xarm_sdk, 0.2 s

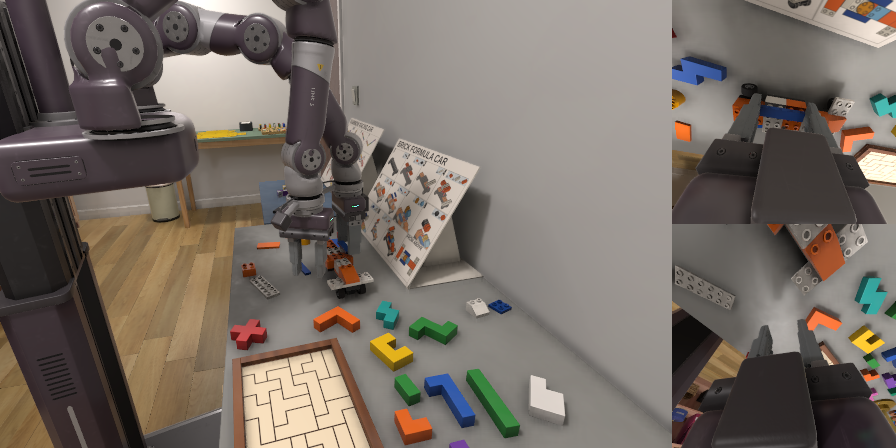R 312 -182 95, -1 0 -100, 79 -62 -1, 38. L 453 -76 78, 0 0 -100, -11 -99 0, 63. Base. Camera 92 -806 447, 38 85 -37, 91 -42 -3
right.set_servo_cartesian([312.0, -182.2, 95.3, -179.3, 0.2, 51.7])
right.set_gripper_position(347)
left.set_servo_cartesian([452.9, -76.2, 78.0, -179.9, 0.1, -6.6])
left.set_gripper_position(568)
base.move(0.0, 0.0, 0.0)

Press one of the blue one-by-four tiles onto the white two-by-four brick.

right.set_servo_cartesian([311.9, -182.3, 95.3, -179.3, 0.2, 51.7])
left.set_servo_cartesian([452.3, -79.4, 77.5, -179.9, 0.1, -6.6])
left.set_gripper_position(477)
base.move(0.0, -0.2, 0.0)
